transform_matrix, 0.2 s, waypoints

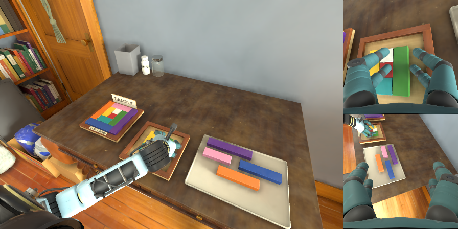R 535 -284 344, 32 73 -60, 94 -30 14, 112, tips 19 -66 131, 19 66 131, -19 66 131, -19 -66 131. L 493 236 55, 71 22 -67, 0 -95 -31, 40, tips 19 28 131, 19 -28 131, -19 -27 131, -19 27 131. Base. Camera 128 36 582, 66 32 -67, 44 -90 0
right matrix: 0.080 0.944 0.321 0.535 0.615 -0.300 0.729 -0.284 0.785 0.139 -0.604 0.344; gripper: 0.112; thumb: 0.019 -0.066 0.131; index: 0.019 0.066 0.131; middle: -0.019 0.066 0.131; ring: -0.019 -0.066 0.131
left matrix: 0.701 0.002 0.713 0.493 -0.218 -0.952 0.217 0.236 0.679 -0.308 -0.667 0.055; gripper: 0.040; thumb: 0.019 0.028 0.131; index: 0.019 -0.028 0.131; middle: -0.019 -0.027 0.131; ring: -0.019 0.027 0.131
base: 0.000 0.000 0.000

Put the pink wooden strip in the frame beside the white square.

right matrix: 0.080 0.944 0.321 0.535 0.615 -0.300 0.729 -0.284 0.784 0.139 -0.605 0.344
left matrix: 0.684 -0.132 0.718 0.496 -0.296 -0.949 0.108 0.224 0.667 -0.286 -0.688 0.085; gripper: 0.029; thumb: 0.019 0.026 0.130; index: 0.019 -0.024 0.129; middle: -0.019 -0.023 0.129; ring: -0.019 0.023 0.130
